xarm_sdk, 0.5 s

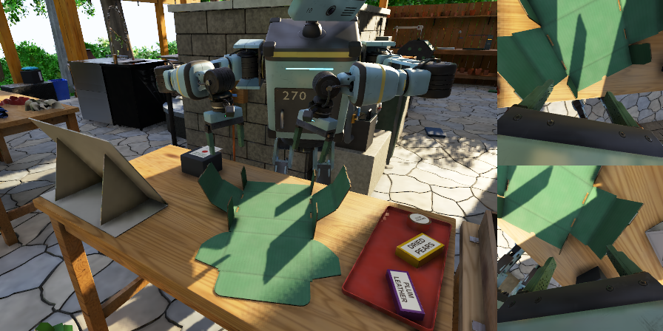R 467 -243 169, 0 7 -100, 69 -73 -5, 95. L 449 15 160, -1 -16 -99, -59 -79 14, 95. Base. Camera 1334 -3 511, -89 -18 -42, -19 98 -1
right.set_servo_cartesian([467.0, -242.8, 168.5, -177.0, -2.5, 43.3])
right.set_gripper_position(733)
left.set_servo_cartesian([448.7, 15.3, 160.3, 172.0, -4.9, -36.2])
left.set_gripper_position(737)
base.move(0.0, 0.0, 0.0)

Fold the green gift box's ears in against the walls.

right.set_servo_cartesian([427.6, -214.3, 141.7, -181.7, -1.4, 78.4])
left.set_servo_cartesian([417.5, -65.0, 109.9, 174.8, -8.9, -71.7])
base.move(0.0, -0.2, 0.0)
